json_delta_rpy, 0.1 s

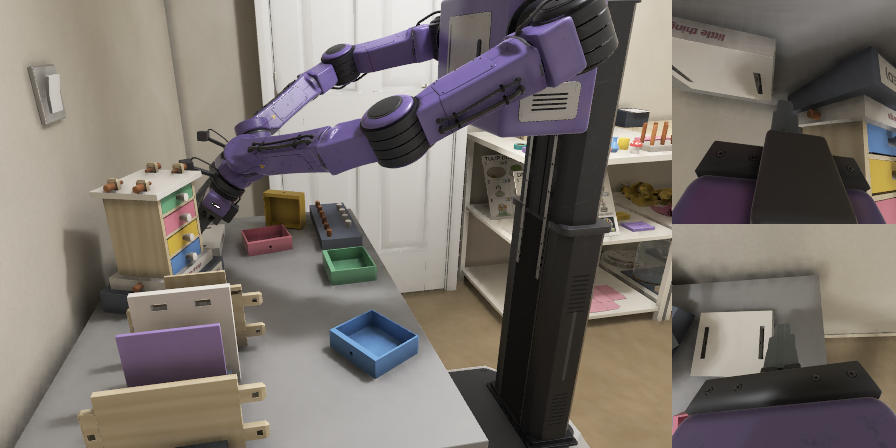R 705 -188 76, 70 7 -72, 14 -99 5, 0. L 703 5 58, 64 0 -76, 0 100 0, 0. Base. Camera 520 936 428, -12 -92 -36, -99 14 -3

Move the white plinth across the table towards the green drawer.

{"right": {"position": {"x": -1.1, "y": 1.0, "z": -6.1}, "rotation": {"roll": 0.5, "pitch": 1.0, "yaw": -1.4}}}
